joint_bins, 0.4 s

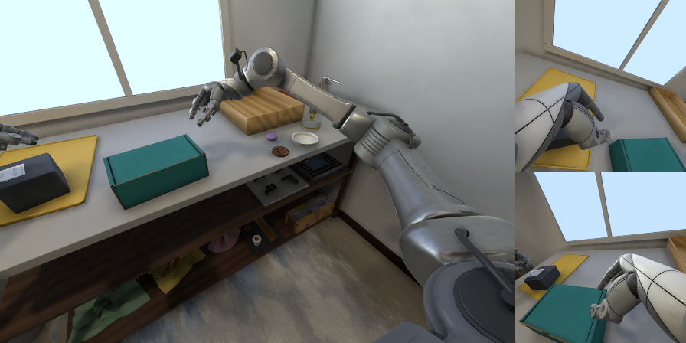R joints 68 53 -41 78 -76 57 -147, 700 -84 154, -19 72 -67, 97 26 0, 18, tips 15 27 134, 16 74 135, 7 47 80, -11 43 71. L joints 94 88 -93 94 -54 30 -127, 683 274 173, 16 -81 -57, -93 -31 19, 10, tips 15 -32 134, 17 -68 135, 6 -47 80, -11 -43 72. Torso joints 481. Base. Head -22 38. Camera 135 -32 392, 72 -30 -62, -38 -92 0

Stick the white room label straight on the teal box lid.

128 128 128 128 128 128 128 35 128 128 128 128 127 128 127 128 128 128 128 129 97 151 138 125 169 133 124 25 128 128 128 128 128 128 128 128 128 128 128 128 128 128 128 128 128 128
